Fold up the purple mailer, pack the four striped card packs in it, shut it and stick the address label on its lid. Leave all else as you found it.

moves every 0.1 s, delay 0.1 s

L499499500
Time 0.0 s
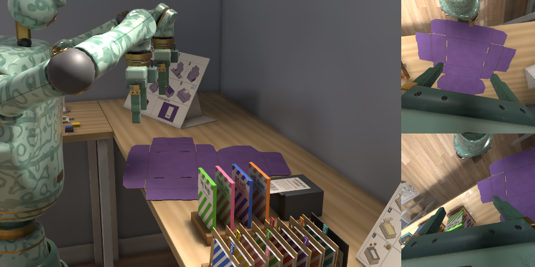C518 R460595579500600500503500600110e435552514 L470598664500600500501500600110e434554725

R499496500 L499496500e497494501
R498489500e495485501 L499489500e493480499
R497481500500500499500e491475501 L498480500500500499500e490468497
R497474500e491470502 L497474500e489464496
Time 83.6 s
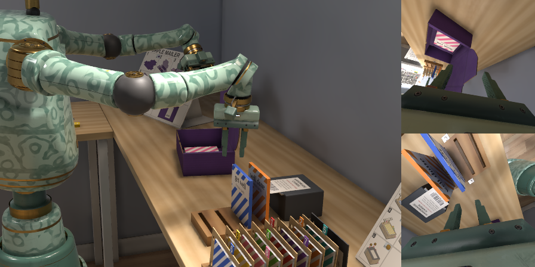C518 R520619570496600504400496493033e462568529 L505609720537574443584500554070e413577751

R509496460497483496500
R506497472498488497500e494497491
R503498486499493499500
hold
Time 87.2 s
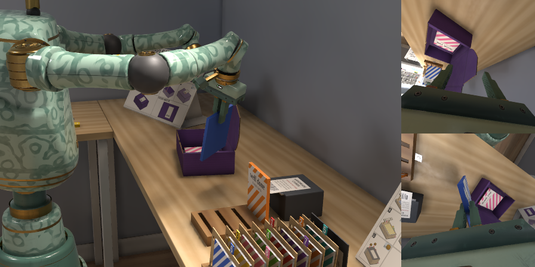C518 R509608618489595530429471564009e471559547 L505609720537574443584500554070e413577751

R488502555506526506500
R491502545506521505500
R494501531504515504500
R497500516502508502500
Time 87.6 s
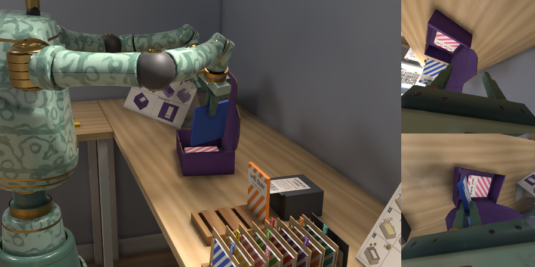C518 R505609640493591540458461582009e473559556 L505609720537574443584500554070e413578751

hold
hold
hold
hold
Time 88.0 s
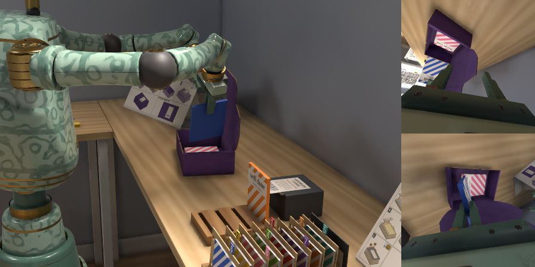C518 R505609642494591541462459583009e473559557 L505609720537574443584500554070e413578751

hold
R499500499
hold
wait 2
R499504508503503502500
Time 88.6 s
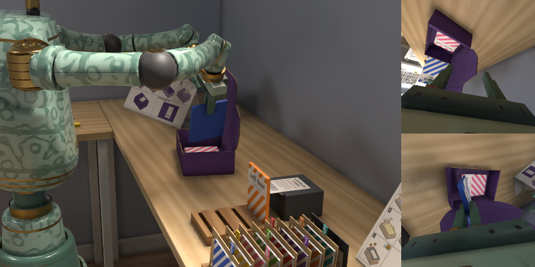C518 R505609642494591541462459583009e473559556 L505609720537574443584500554070e413578751

R497510518506506504500
R495516527508508506500
R494519533510510508500
R494520533510511508500
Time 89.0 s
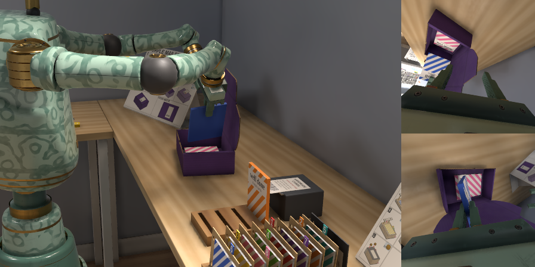C518 R503615651491586550473450582009e474566561 L505609720537574443584500554070e413578751

R494520530510510507500
R496518523507506505500
R497516517504503502500
R498516513503501500500
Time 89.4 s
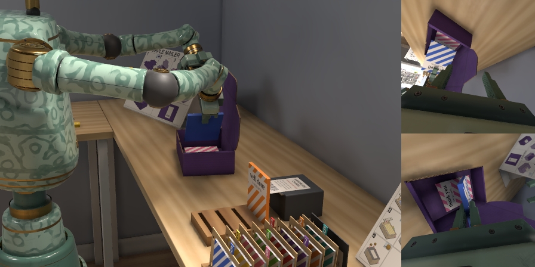C518 R501623663490579561488439578009e473574567 L505609720537574443584500554070e413577751

R498517511503501500500
R498516509e499509508
R498515508501500500524e499507508
R499512505
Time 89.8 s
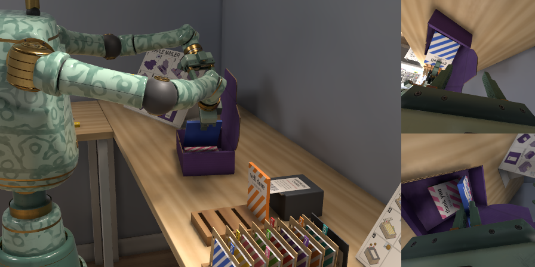C518 R501631667491577563489436576011e473579570 L505609720537574443584500554070e413578751

R499509501500500500540
R500508496498500499540
R500511494495500499540
R500520493487500498537
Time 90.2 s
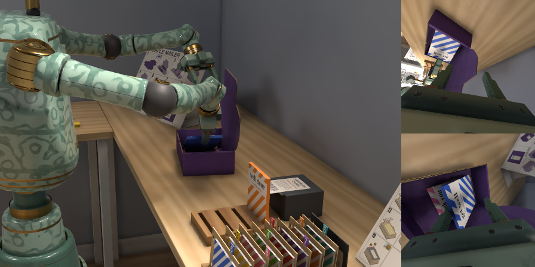C518 R501635667491578562488438577088e472580571 L505609720537574443584500554070e413578751

R500528492480500497506
R501523488476500497500
R501510484476500497486
R502485484485498497500
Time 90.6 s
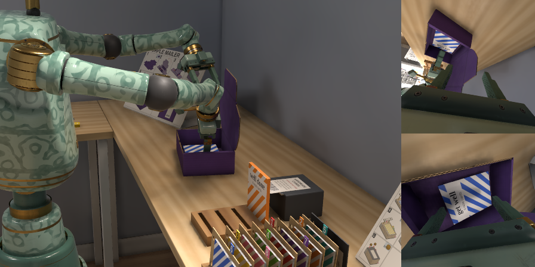C518 R501645663494593536487464592095e473575582 L505609720537574443584500554070e413578751

R502465483496494497475
R504458474502486496500e505475470
R507461464503477494495
R512473454500473494500
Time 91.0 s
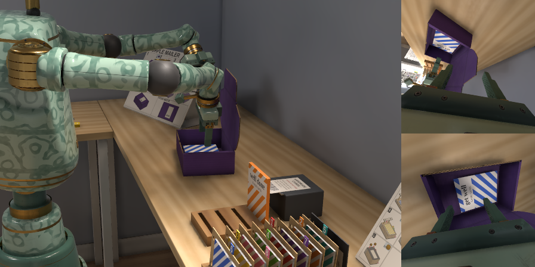C518 R503631653496596529471471591064e475565571 L505609720537574443584500554070e413577751

R516485447497472495494
R517492444496473496500
R518494442496473496495
R518494442497473495500
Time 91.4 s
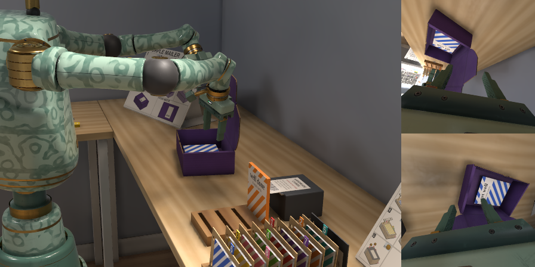C518 R510625630492597523435477573053e473565558 L505609720537574443584500554070e413578751

R518494442497473495495
R519494442496474495500
R519494442495474495495
R519495442495474495500
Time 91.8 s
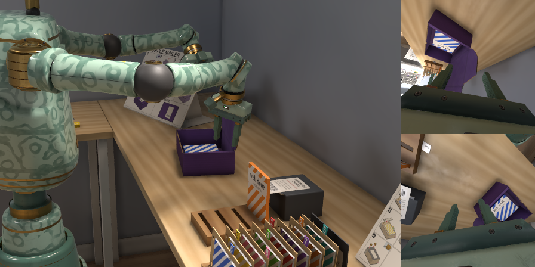C518 R518622605492599515410486542043e471565547 L505609720537574443584500554070e413578751

R519495442496474495494
R519495442496474495500
R519494443496474495496e495497486
R518494445496475495500
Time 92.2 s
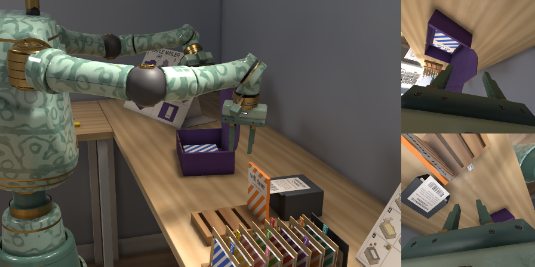C518 R527620580494600506400494504033e468565540 L505609720537574443584500554070e413578751

R517494449496477495497
R514495459497481496500
R510497471497487497500
R505499485498493498500
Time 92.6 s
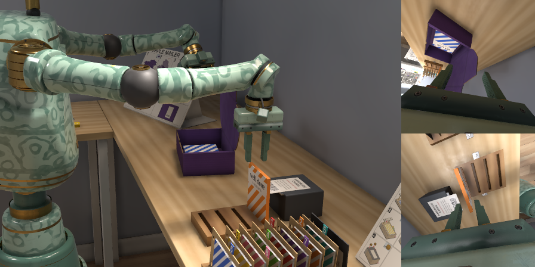C518 R534618560499600501404499473030e466565536 L505609720537574443584499554070e413578751

hold
R500499499500500500500
hold
hold
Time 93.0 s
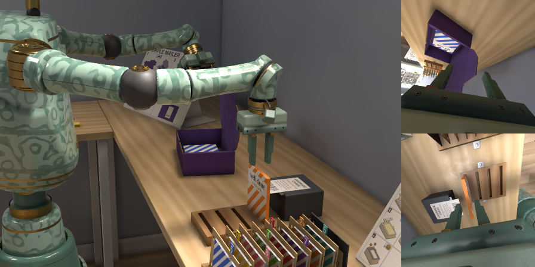C518 R535618558500600500405500469030e466565536 L505609720537574443584500554070e413578751

R499500501
hold
R500506500
R500517499
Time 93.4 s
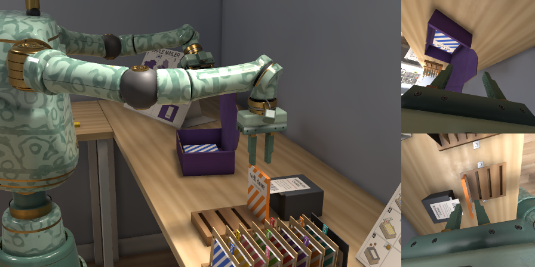C518 R535618558500600500405500469030e466566536 L505609720537574443584500554070e413578751

R500525499
R500526499
R500520499500500500489
R499512500
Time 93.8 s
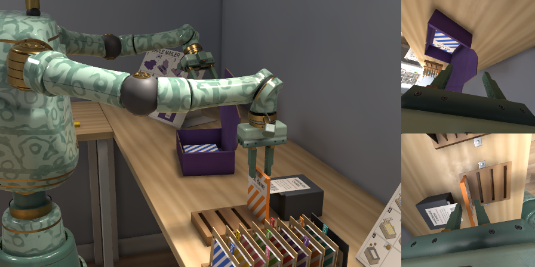C518 R535628558500600500405499469029e466571537 L505609720537574443584500554070e413578751

R499506500500500499489
hold
R500500500500500500500
R500500500
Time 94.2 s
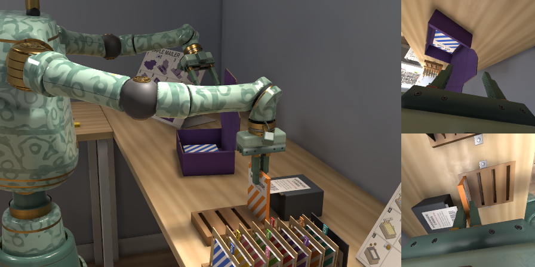C518 R535630558500600500405500469009e466571537 L505609720537574443584499554070e413578751

R500493500
R499482500
R499467500
R499456500
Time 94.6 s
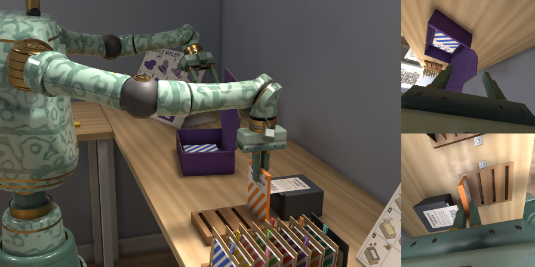C518 R535625558500600500405500469009e466568536 L505609720537574443584500554070e413578751

R498453505501502500500
R495456512501505502500e503475505
R489468526502512504500
R483485543504522506500
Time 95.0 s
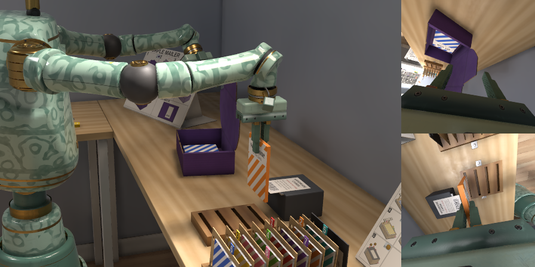C518 R533606561498600501403499475009e467559538 L505609720537574443584500554070e413578751

R479498554506527507500
R478502557507529507500
R477503559507529508500
R477504559507529508500
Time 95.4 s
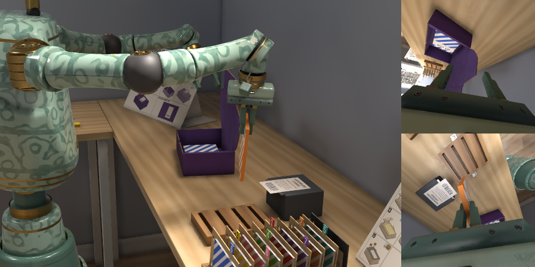C518 R525605584491599511402490514009e468557541 L505609720537574443584500554070e413578751

R478504559507529508500
R478503558506528508500
R479503558507528508500e506497515
R479503559507529508500
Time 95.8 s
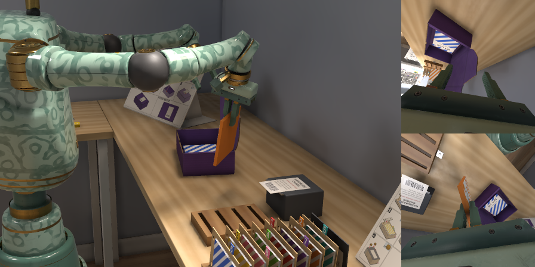C518 R515607609488596524418477552009e470557547 L505609720537574443584500554070e413578751

R479503558507529508500
R480503556507527507500
R483502548506524506500
R487501537505519505500
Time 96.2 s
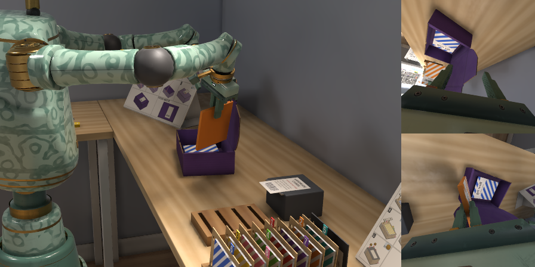C518 R507609633491592537448464578009e472556554 L505609720537574443584500554070e413578751

R492501523503512503500
R496500510
hold
R500499500501500500500
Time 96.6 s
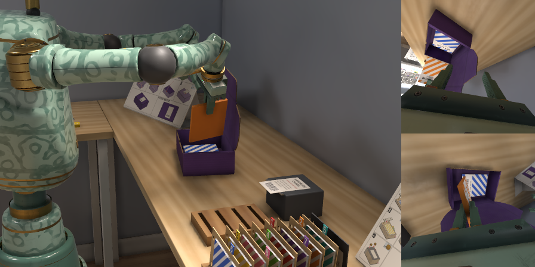C518 R504609642493591541462460583009e473556556 L505609720537574443584500554070e413578751

hold
R499502504502501501500
R497506513504504503500
R496511524506507505500
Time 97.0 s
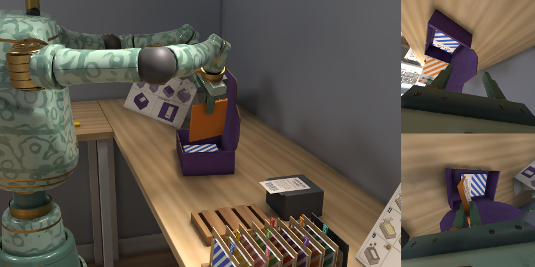C518 R504610643493590543464457583009e473558557 L505609720537574443584500554070e413578751

R495515532509510507500
R494516536510512508500
R495517534510512508500e501516513
R495517528509509506500
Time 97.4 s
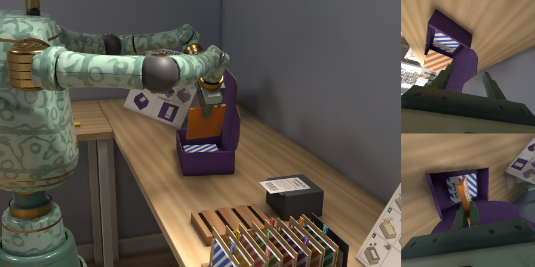C518 R502616657491583555482444581009e474565564 L505609720537574443584500554070e413578751

R496516521506505503500
R497515515504502501500
R498516512
R498517510502500500500
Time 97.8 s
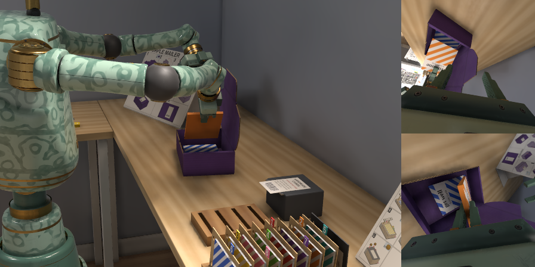C518 R501624666491578562490437577009e474571568 L505609720537574443584500554070e413578751

R498516509502500500500
R499514506501500500524
R499510503
R500508499499501500540
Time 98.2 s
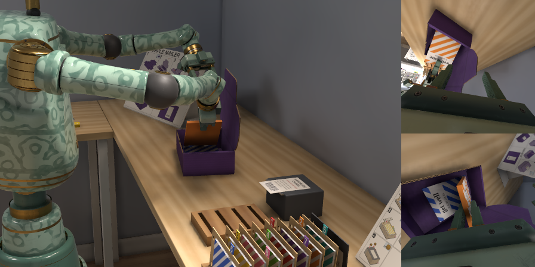C518 R500631669491577564489436576033e473576571 L505609720537574443584500554070e413578751

R500509495497501500540
R500516493491500499540
R500526492483499498537
R500526490477500497506
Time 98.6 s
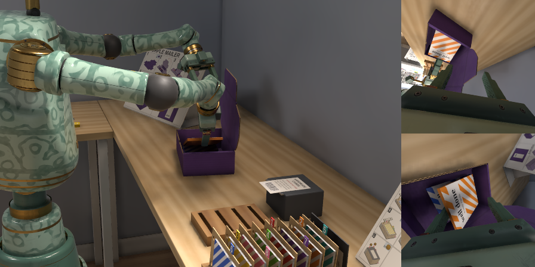C518 R501637667492583556489444582110e473575576 L505609720537574443584500554070e413578751

R501518486475500496500
R502498484481499496484
R502475483491496497500e503473500
R502461479499489496476
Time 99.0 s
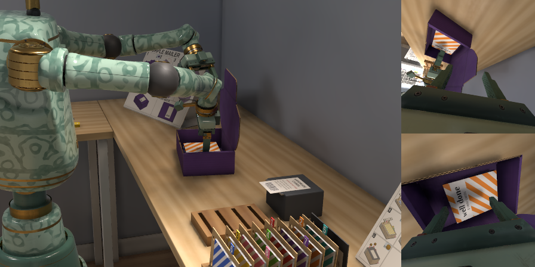C518 R501641661496596529486471595093e474567582 L505609720537574443584500554070e413578751

R505458471504480492500
R508463465507473488496
R512470462508469483500
R514475460509468480496
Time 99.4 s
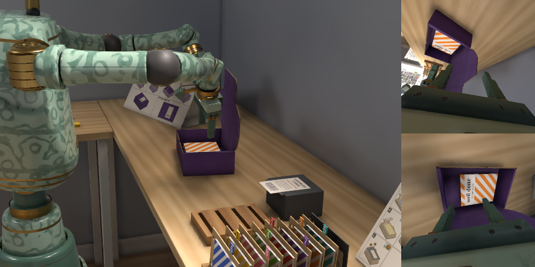C518 R504624648500594534453470583065e474561562 L505609720537574443584500554070e413578751

R515476460510469480500
R516476461510472478505
R519478464511476475500
R518481469511480476507
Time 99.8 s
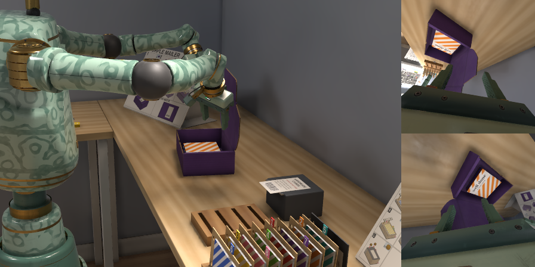C518 R511614632511586551414482548066e468565539 L505609720537574443584500554070e413578751

R514485477510486481500
R509490486507491487500
R504496495
hold
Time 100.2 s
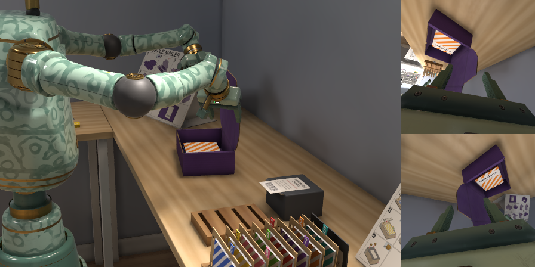C518 R517609623520575564405500530070e463569531 L505609720537574443584500554070e413578751

hold
hold
hold
R505506508500500502500 L505507493500500503500
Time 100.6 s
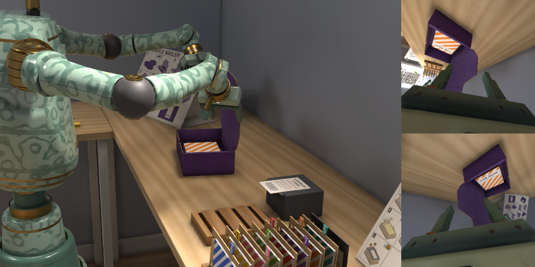C518 R517609623520575564405500530070e463569531 L505609720537574443584500554070e413578751

R510514515499499505500 L512515487500501505500
R512521519499499505500 L515520484500501505500
R510522519500500503496e510507523 L513521483500500503496
R506519518 L509520484
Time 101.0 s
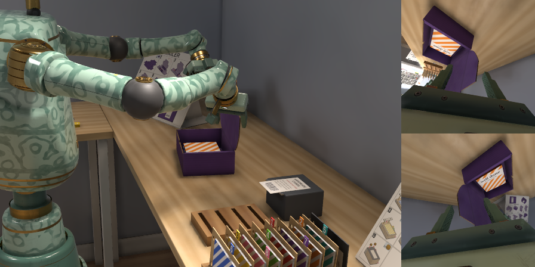C518 R522617631514576563404494529066e468572541 L511617713531576443584505553068e421579744

R503516515500501500460 L506516487500500500460
R501510509 L504509492500500500460
R500503503 L501503496
hold
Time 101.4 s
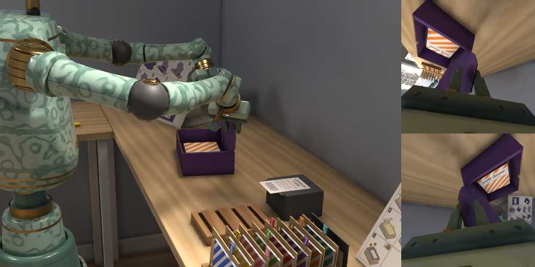C518 R523622635514576563405494530026e469574545 L513622709531576443584506553026e423582741

R499499499500500500474 L498499500500500500474
hold
L500501503
hold
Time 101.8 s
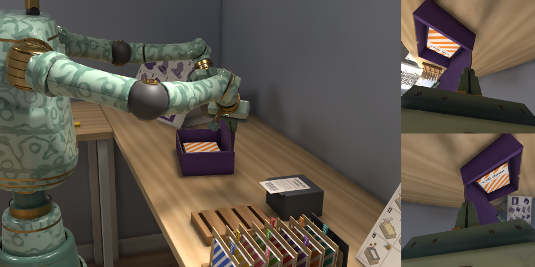C518 R522621635514576563404494529002e469574545 L512622709531576442585506553002e423582741

R500501498500501500500 L499501503500498499500
R497501498500505496500 L496502502501494496500
R492502498500510493500 L492502500501489493500
R489503500500518494500 L489503498501482493500e467505527
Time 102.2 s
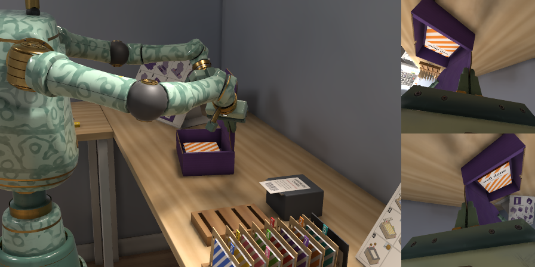C518 R521621635523574563406500535002e468574542 L511622708540574446581500559002e417584746

R487503502500525496500 L488504496500475495500
R487504504501529497500 L487504494499471496500
R488504506502529497500 L488505493499471496500
R488505507503529496500 L489506492498472495500
